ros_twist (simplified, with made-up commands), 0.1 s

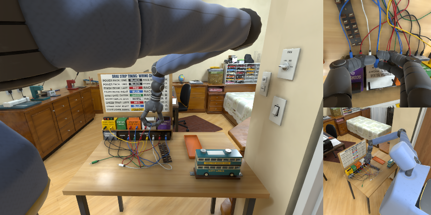R 752 -385 149, 8 20 -98, 6 98 21, 3, tips 0 -15 159, 15 8 160, -15 12 161. Base. Camera -121 -425 556, 95 -4 -31, -5 -100 -2

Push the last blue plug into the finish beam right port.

twist: {linear: {x: 0.010, y: 0.003, z: -0.090}, angular: {x: 0.00, y: 0.00, z: 0.00}}
gripper: {position: 0.000}
thumb: {thumb_x: 0.000, thumb_y: 0.000, thumb_z: 0.000}
index: {index_x: 0.000, index_y: 0.000, index_z: 0.000}
middle: {middle_x: 0.000, middle_y: 0.000, middle_z: 0.000}
cmd_vel: {linear: {x: 0.000, y: 0.000}, angular: {z: 0.00}}
